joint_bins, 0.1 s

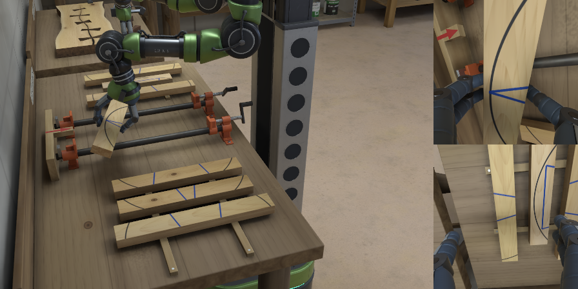R joints 39 -11 109 -32 -73 -126, 322 -483 168, 0 0 -100, 0 100 0, 126, tips 0 -75 146, 12 74 147, -12 74 147. L joints -17 -2 94 -1 -108 -1, 465 107 128, 40 -12 -91, -86 28 -42, 49, tips 0 33 145, 12 -33 146, -12 -33 146. Torso joints 816. Base. Camera 546 1368 799, -26 -81 -52, -95 31 -2

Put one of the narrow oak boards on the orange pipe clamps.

128 128 128 128 128 128 255 128 128 128 128 128 128 128 128 128 119 136 118 133 131 150 68 128 128 128 128 128 128 128 128 128 128 128 128 128
